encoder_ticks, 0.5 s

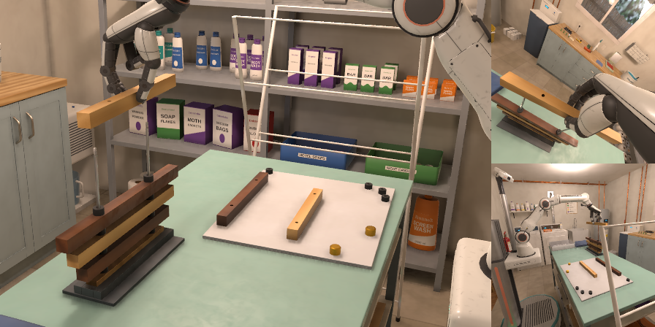R joints 0 34 54 -18 64 -17, 837 14 376, 0 0 -100, 100 -2 0, 20, tips 22 50 175, 34 90 177, 9 92 177, -15 61 79, -31 60 72. Torso joints 575. Base. Camera 221 1047 664, 32 -88 -34, -94 -35 2
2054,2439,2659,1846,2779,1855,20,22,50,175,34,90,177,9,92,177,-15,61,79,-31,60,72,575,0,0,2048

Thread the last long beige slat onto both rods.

2011,2504,2552,1802,2826,1888,5,24,77,165,32,75,173,8,79,172,-14,61,79,-31,60,72,575,0,0,2048
